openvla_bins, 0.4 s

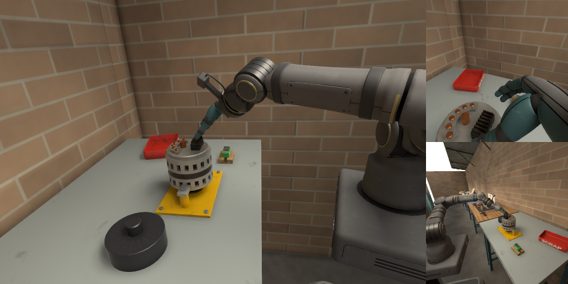R -28 -32 592, -61 67 42, 18 -40 90, 72, tips 13 -3 104, 18 81 105, 4 82 105. Camera 390, -7 -92 -39

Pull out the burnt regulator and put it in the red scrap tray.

121 143 136 124 139 103 182 128 136 128 128 124 128 128 122 128
